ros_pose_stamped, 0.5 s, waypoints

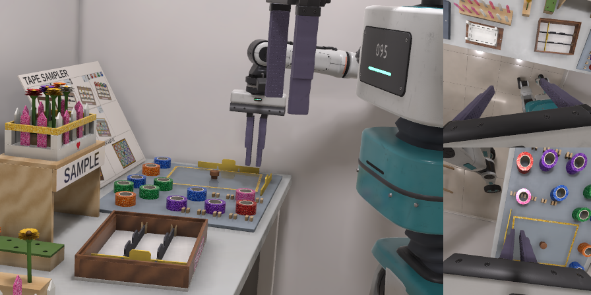R 239 -520 78, 1 1 -100, 96 -27 1, 13. L 345 188 336, 0 0 -100, 0 -100 0, 128. Camera 557 1064 458, -15 -97 -21, -99 14 6
right_pose: {position: {x: 0.2385, y: -0.5196, z: 0.0778}, orientation: {x: -0.797, y: -0.603, z: -0.006, w: 0.001}}
right_gripper: {position: 0.0133}
left_pose: {position: {x: 0.3450, y: 0.1876, z: 0.3361}, orientation: {x: 1.000, y: 0.001, z: 0.000, w: 0.001}}
left_gripper: {position: 0.1280}

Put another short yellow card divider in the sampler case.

right_pose: {position: {x: 0.2275, y: -0.5421, z: 0.0751}, orientation: {x: -0.818, y: -0.575, z: -0.001, w: -0.001}}
left_pose: {position: {x: 0.3453, y: 0.1875, z: 0.3364}, orientation: {x: 1.000, y: 0.001, z: 0.000, w: 0.000}}
